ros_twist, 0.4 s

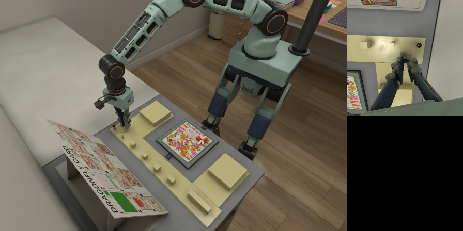R 606 -270 40, -1 0 -100, 19 -98 0, 10. Base. Camera 967 293 778, -52 -43 -74, -64 77 0

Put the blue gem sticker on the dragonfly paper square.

twist: {linear: {x: 0.000, y: 0.000, z: 0.006}, angular: {x: 0.00, y: 0.00, z: 0.00}}
gripper: {position: 0.008}
cmd_vel: {linear: {x: 0.000, y: 0.000}, angular: {z: 0.000}}
